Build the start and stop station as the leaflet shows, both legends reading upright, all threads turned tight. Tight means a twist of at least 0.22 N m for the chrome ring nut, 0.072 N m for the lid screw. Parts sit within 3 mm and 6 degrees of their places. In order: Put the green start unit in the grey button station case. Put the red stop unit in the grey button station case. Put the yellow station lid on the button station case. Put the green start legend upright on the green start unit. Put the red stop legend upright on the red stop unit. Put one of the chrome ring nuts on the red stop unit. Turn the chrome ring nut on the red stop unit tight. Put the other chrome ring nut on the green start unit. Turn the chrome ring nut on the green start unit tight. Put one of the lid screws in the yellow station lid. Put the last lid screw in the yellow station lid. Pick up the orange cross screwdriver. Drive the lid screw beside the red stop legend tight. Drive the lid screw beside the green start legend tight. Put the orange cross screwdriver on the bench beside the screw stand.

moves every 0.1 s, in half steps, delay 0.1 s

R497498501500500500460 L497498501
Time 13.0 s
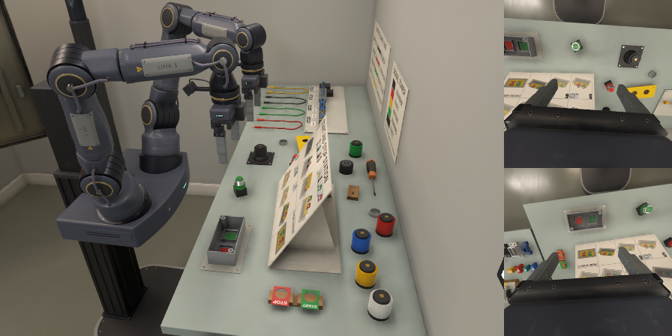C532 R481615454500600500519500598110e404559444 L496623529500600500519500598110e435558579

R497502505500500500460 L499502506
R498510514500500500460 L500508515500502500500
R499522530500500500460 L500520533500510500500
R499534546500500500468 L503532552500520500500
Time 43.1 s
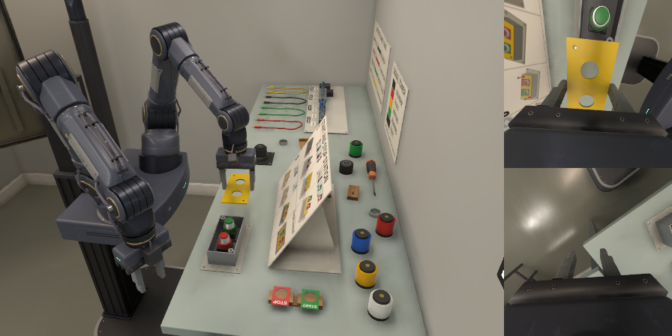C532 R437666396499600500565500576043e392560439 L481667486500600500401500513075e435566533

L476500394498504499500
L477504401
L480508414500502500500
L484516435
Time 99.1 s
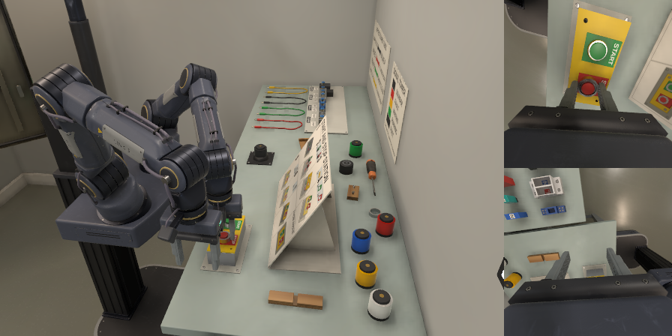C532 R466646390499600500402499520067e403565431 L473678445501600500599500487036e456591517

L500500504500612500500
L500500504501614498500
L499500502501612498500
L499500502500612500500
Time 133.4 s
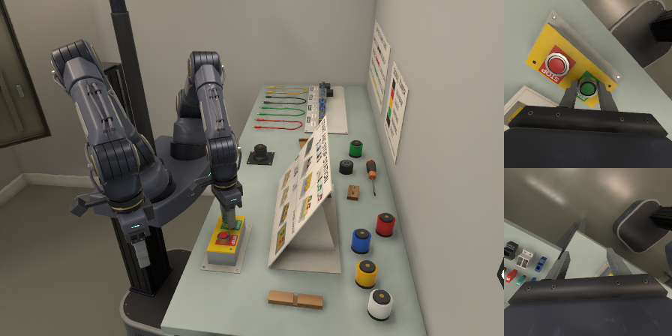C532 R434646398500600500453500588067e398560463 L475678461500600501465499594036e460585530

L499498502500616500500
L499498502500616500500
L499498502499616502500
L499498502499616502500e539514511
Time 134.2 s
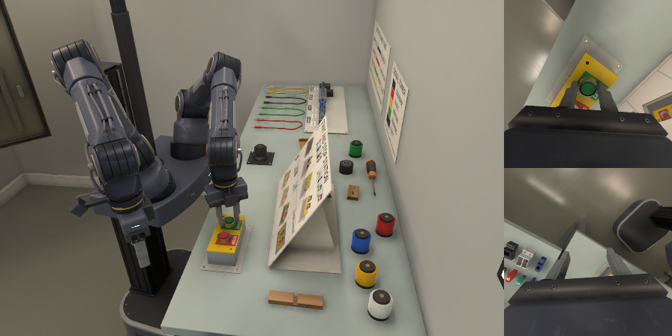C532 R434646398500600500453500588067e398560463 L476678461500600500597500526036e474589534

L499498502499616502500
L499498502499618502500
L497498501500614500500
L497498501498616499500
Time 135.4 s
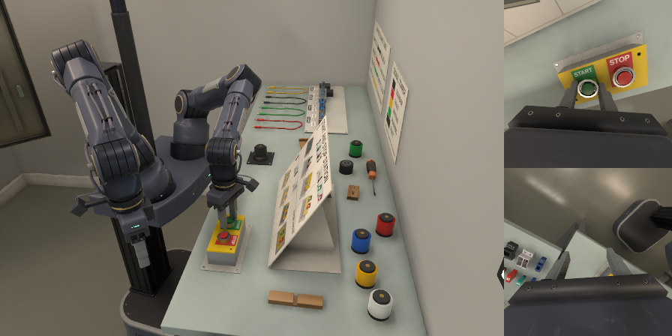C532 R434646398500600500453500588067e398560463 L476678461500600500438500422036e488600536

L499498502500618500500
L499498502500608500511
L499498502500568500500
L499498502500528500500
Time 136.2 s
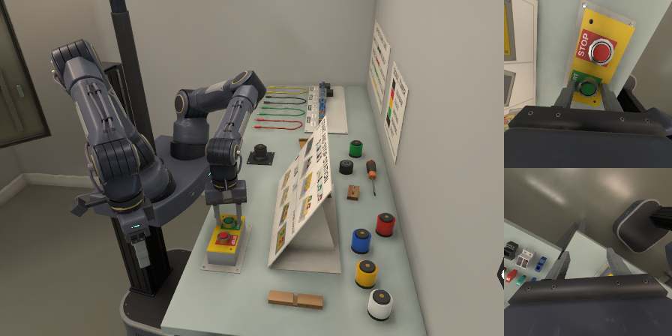C532 R434646398500600500453500588067e398560463 L476678461500600500400500494047e491605536

L498498504500456500500
L498500504500418500500
L499500502498396499500e489486499
L499498502498392499500
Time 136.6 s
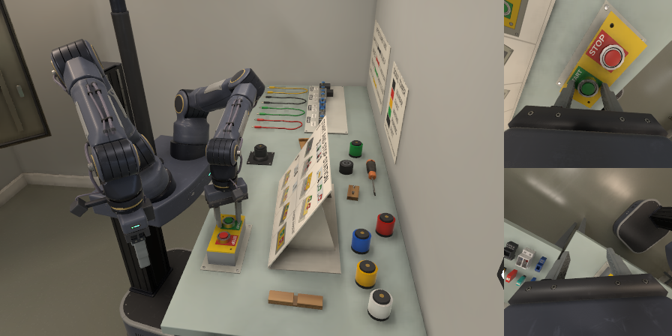C532 R434646398500600500453500588067e398560463 L476678461500600500410500456047e490603536

L498496504500390500500
L499498502500388500500
L499498502500390500500
L499498502500392500500e486486498
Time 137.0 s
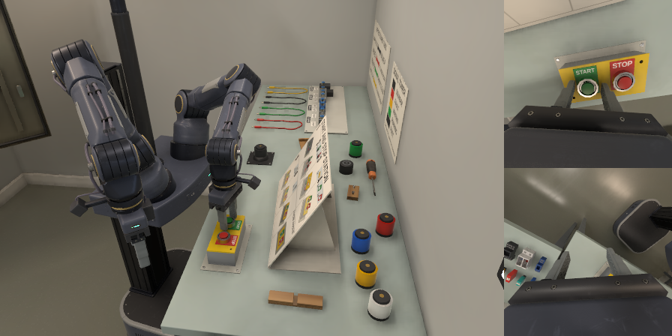C532 R434646398500600500453500588067e398560463 L476678461500600500468500405047e487599536

L499498502500392500500
L498498504500390500500
L498498504500390500500
L498498504500390500500
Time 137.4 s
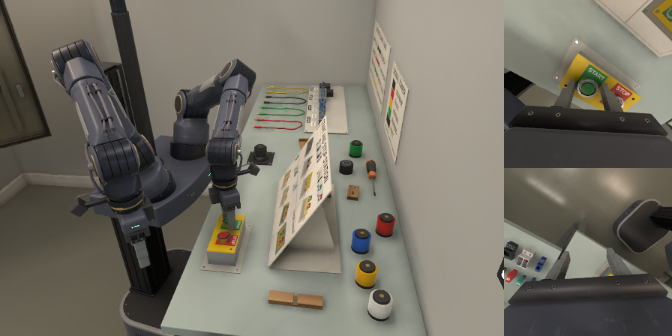C532 R434646398500600500453500588067e398560463 L476678461500600500544500410047e484596536

L499498502500390500500
L499498502500390500500
L499498502500390500500e481490493
L499498502500392500500
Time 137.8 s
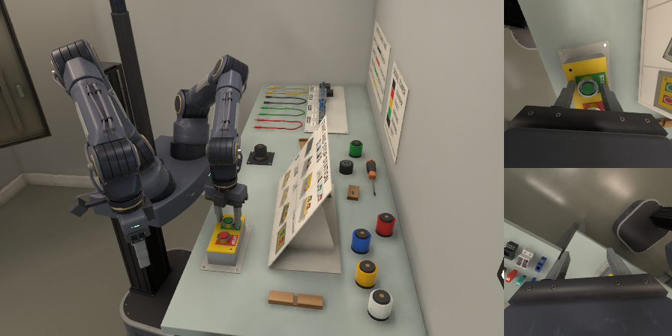C532 R434646398500600500453500588067e398560463 L476678461500600500595500469047e479592535

L499498502500392500500
L498498504500390500500
L498498504500390500500
L498498504500392500500
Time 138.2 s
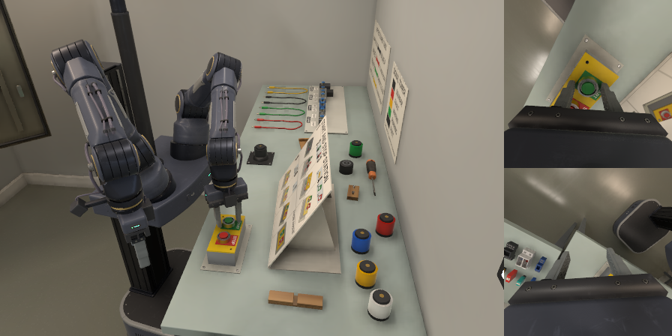C532 R434646398500600500453500588067e398560463 L476678461500600500589500545047e474589534

L499498502500392500500
L499498502500390500500
L499500502500390500500
L498498504500392500500
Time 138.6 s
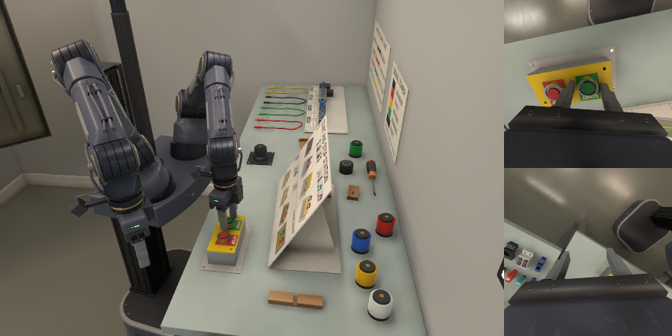C532 R434646398500600500453500588067e398560463 L476678461500600500532500595047e468586532

L498498504500390500500
L499498502500390500500
L499500502500390500500e474498490
L499498502500390500500
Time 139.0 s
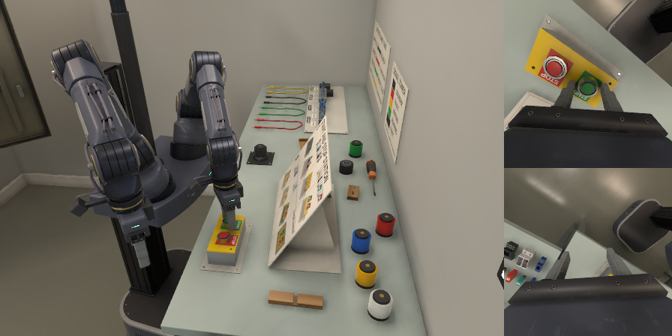C532 R434646398500600500453500588067e398560463 L476678461499600500456500590047e461585530

L498498504500392500500
L497498501501392498500
L499500502501392498500
L499500502500396500500
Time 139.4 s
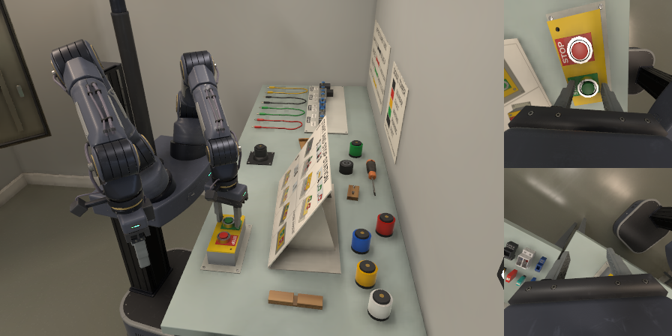C532 R434646398500600500453500588067e398560463 L476678461500600500405500532047e455584528

L498498504498434499500
hold
hold
L499498502500500500460
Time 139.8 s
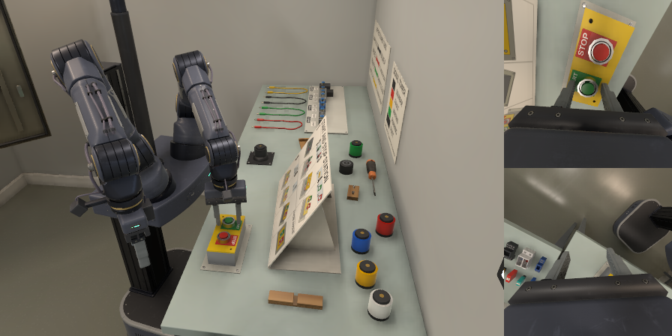C532 R434646398500600500453500588067e398560463 L476678461500600500400500494047e450584527

L499498502500500500460
L499500502500500500460
hold
L498498504500502500490
L498498504500502500490
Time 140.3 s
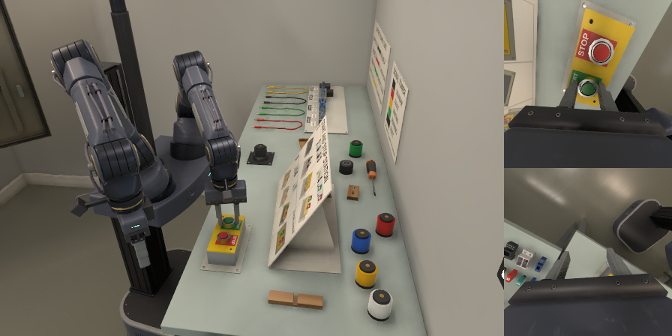C532 R434646398500600500453500588067e398560463 L476678461500600500400500493036e450584527

L498498504500500500490
hold
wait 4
L499500502500544500500
L499500502500590500500
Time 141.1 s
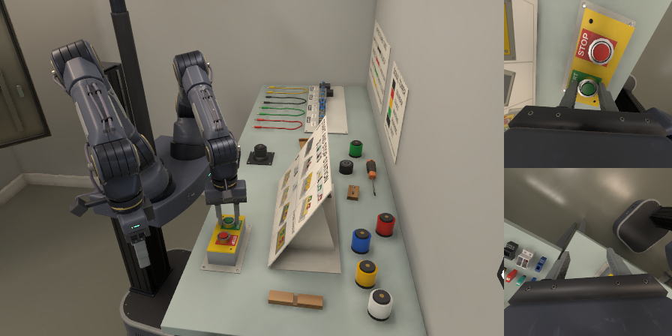C532 R434646398500600500453500588067e398560463 L476678461500600500400500494036e450584527

L499500502500612500500
L498500504500612500500
L498500504500612500500
L499500502500612500500e541506510
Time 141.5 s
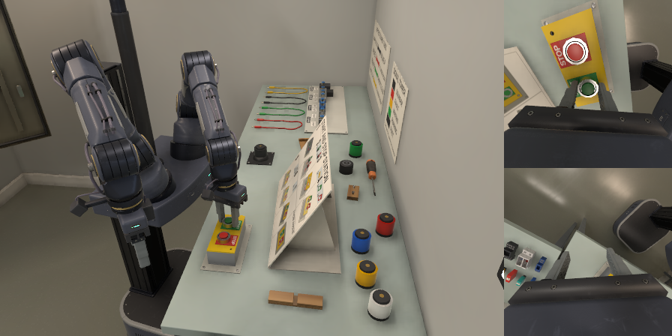C532 R434646398500600500453500588067e398560463 L476678461500600500420500559036e456584529

L499500502500612500500
L499500502499612502500
L499500502499614502500
L499500502500614500500
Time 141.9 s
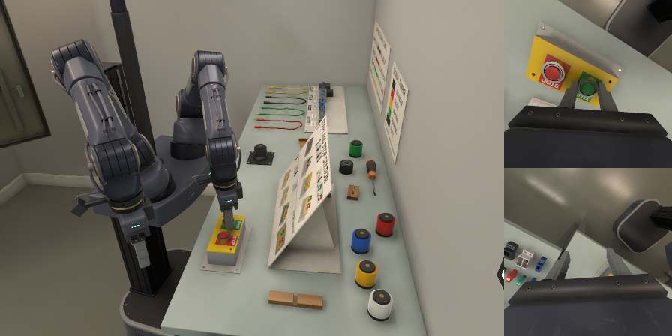C532 R434646398500600500453500588067e398560463 L475678461500600500487500599036e464585531

L499500502500612500500
L499500502500612500500
L499500502500612500500
L499500502500610500500
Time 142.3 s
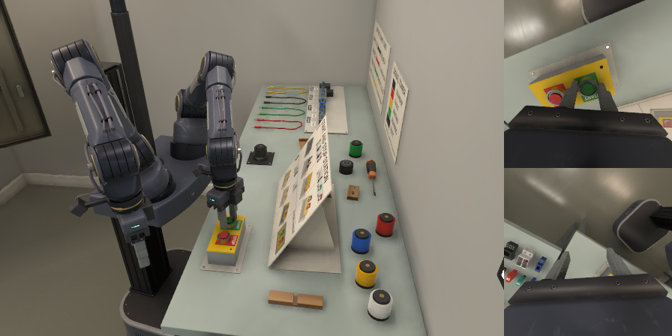C532 R434646398500600500453500588067e398560463 L475678461500600501563500578036e470587533

L499500502499614502500
L499500502499614502500
L499500502498614499500
L499500502498612499500
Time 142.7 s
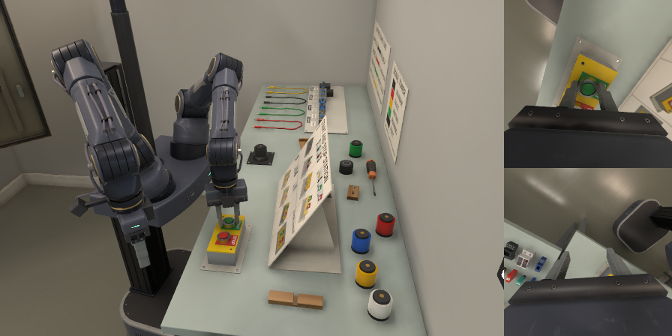C532 R434646398500600500453500588067e398560463 L476678461500600501600500509036e476590534

L499500502500614500500e531524505
L499500502500614500500
L499500502500612500500
L497500501500612500500
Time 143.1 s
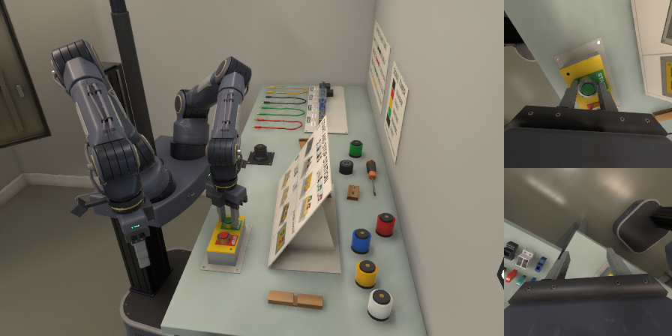C532 R434646398500600500453500588067e398560463 L476678461500600501575500434036e481594535

L497500501500612500500
L497500501499614502500
L499500502497614501500
L498500504497614501500
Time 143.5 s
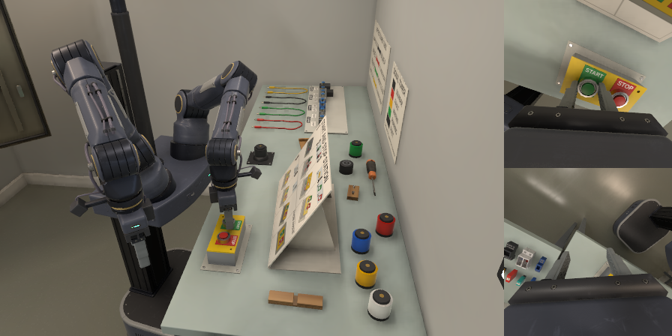C532 R434646398500600500453500588067e398560463 L476678461500600501506501400036e485597536

L497500501500612500500
L497500501500610500500e518526499
L498500504500612500500
L498500504500604500511
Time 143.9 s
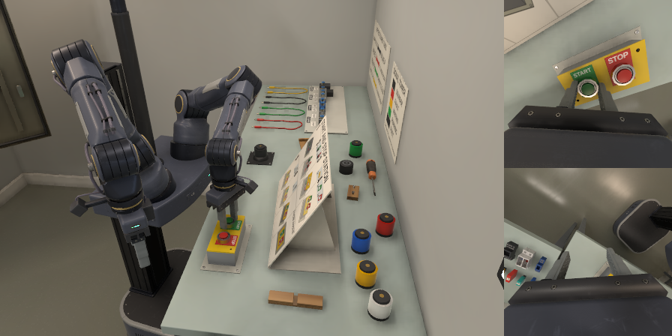C532 R434646398500600500453500588067e398560463 L476678461500600500432500427036e489601536

L498500504500568500500
L498500504500530500500
hold
hold
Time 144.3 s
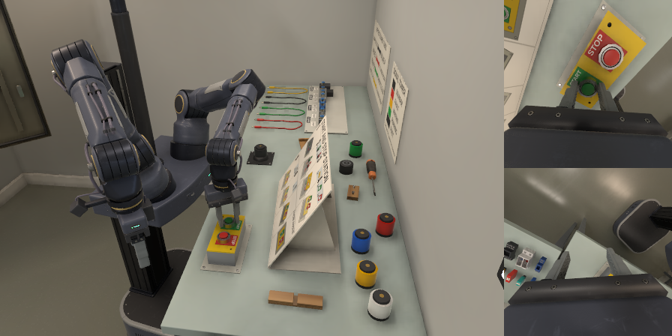C532 R434646398500600500453500588067e398560463 L476678461500600500405500469036e491604537

L499498502
L499496502500492500500
L499496502500456500500
L499498502498416499500
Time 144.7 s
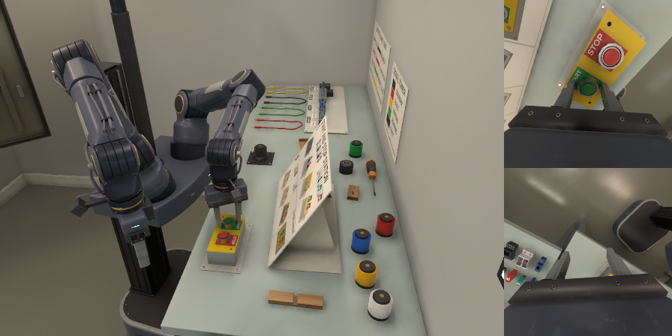C532 R434646398500600500453500588067e398560463 L476679461500600500405500467047e491604537

L499498502498396499500e490488498
L498498504500390500500
L499498502500390500500
L499498502500392500500
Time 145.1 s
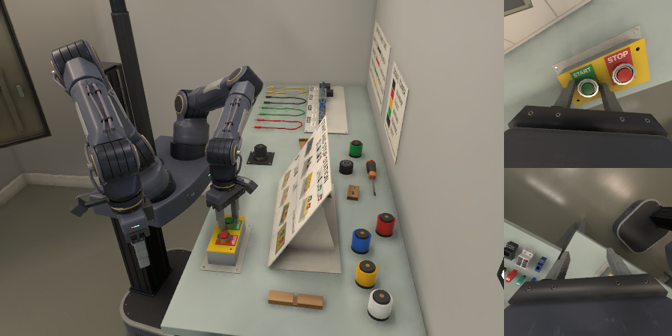C532 R434646398500600500453500588067e398560463 L476679461500600500447500415047e489601536

L499498502500392500500
L499500502500396500500
L499498502500432500500
hold
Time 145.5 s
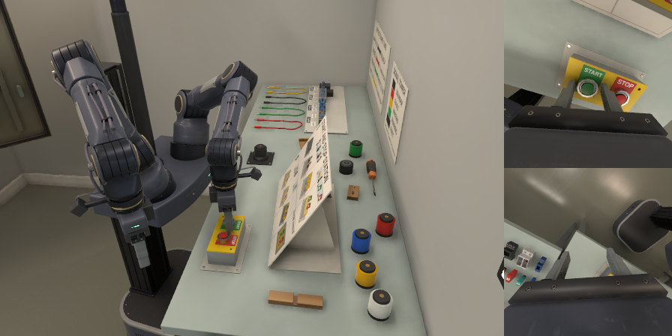C532 R434646398500600500453500588067e398560463 L476679461500600500520500402047e485597536

L498498504
L498500504500500500460
L498498504500500500460
L499498502500500500460
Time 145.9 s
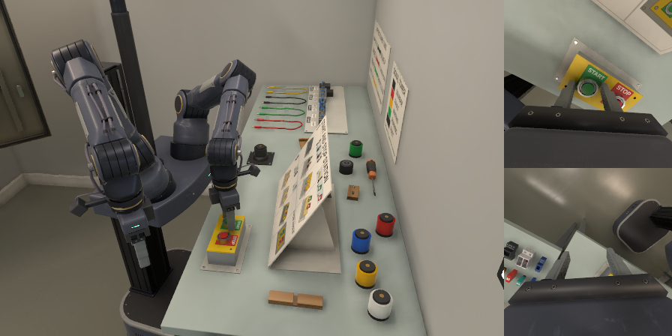C532 R434646398500600500453500588067e398560463 L476679461500600500532500405047e484596536

L499498502500500500460
L499500502498500499490
L499500502500500500490
L499500502500500500490
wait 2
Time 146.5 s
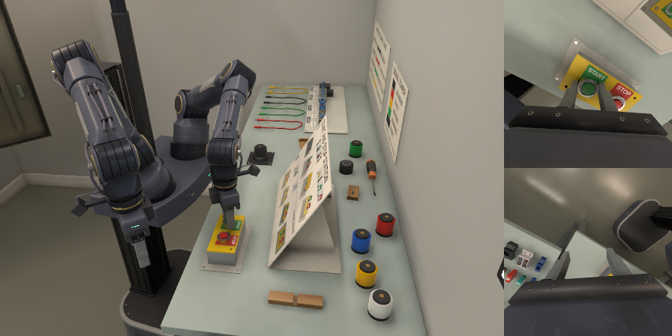C532 R434646398500600500453500588067e398560463 L476678461500600500532500405036e484596536

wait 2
L499498502500512500500
L499498502500524500500
L499500502500528500500
L499500502500528500500
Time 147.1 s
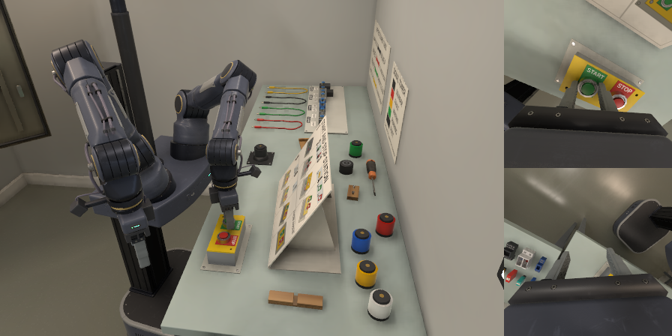C532 R434646398500600500453500588067e398560463 L476678461500600500522500402036e484596536

L499500502500530500500
L499498502500530500500
L499498502500522500500
L499498502500492500500
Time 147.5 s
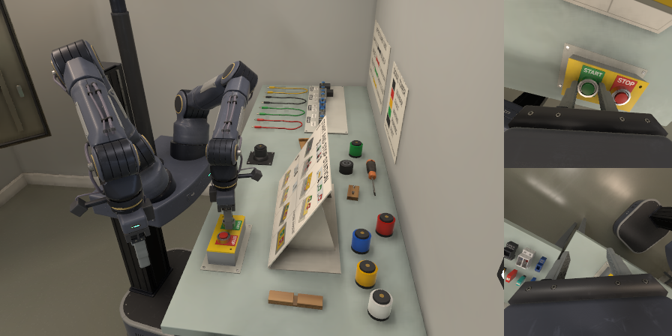C532 R434646398500600500453500588067e398560463 L476679461500600500504500400036e485597536

hold
hold
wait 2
L499498502500504500500
L499498502500506500500
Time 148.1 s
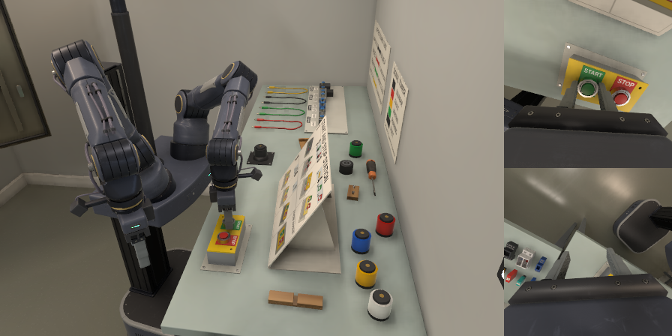C532 R434646398500600500453500588067e398560463 L476679461500600500508500400036e485597536

L497498501500506500500
hold
hold
L499498502500500500500
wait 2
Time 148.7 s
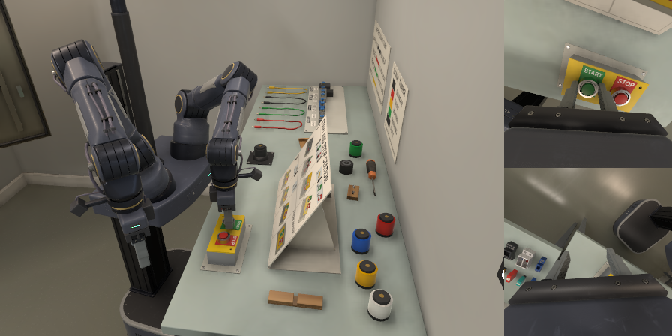C532 R434646398500600500453500588067e398560463 L476678461500600501507501400036e485597536

hold
hold
hold
hold
hold
L499498502500500500511
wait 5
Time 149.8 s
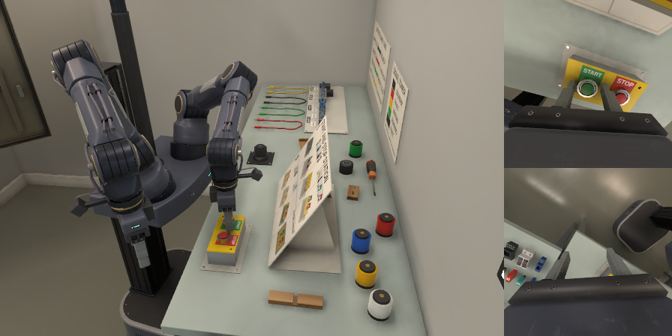C532 R434646398500600500453500588067e398560463 L476678461500600501507501400047e485597535

hold
L498492504500502500500
L498480504498504499500
L498464510
L496450522500502500477
L496444547497500501500
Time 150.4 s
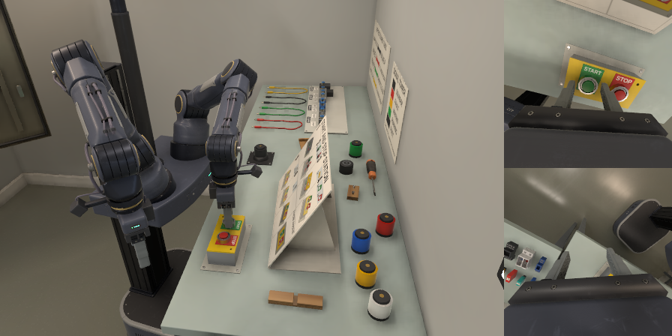C532 R434646398500600500453500588067e398560463 L476675462500600500505500400047e485595537

L496442575495500502500
L497444598488500501500
L496448604484500501500
L494448608480500504500
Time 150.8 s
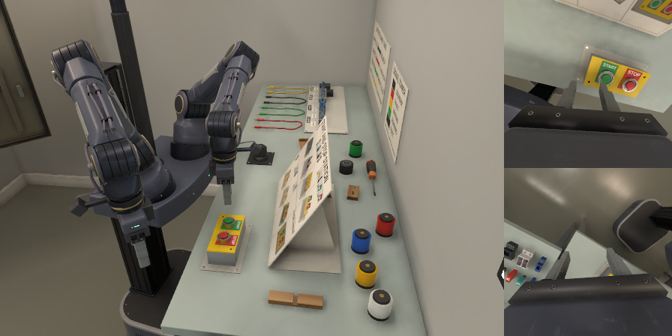C532 R434646398500600500453500588067e398560463 L475664475499600496505496400035e488583552

L494450608480500506500
L494450608480488506500
L494454603482468510500
L493456596485446517500
